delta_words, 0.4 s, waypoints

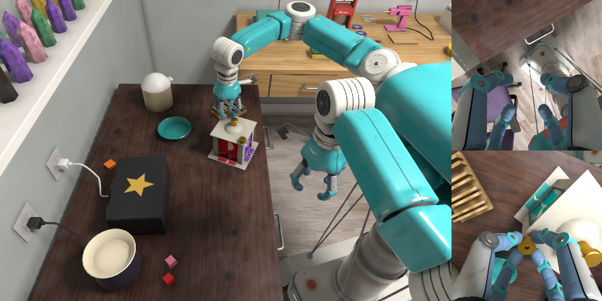R 9 648 771, 0 100 0, -46 0 -89, 20, tips 0 -17 123, 17 0 123, 0 16 123, -16 0 123. L 189 512 384, 0 100 -1, -29 1 96, 49, tips 0 32 123, 31 0 123, 0 -31 123, -31 0 123. Camera 775, 1 73 68, 100 -1 0

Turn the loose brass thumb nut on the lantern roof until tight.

R up 3 ccw 23 open 7t500497500i504500500m500504500r496500500 L right 0 open 1t500500500i500500500m500500500r500500500
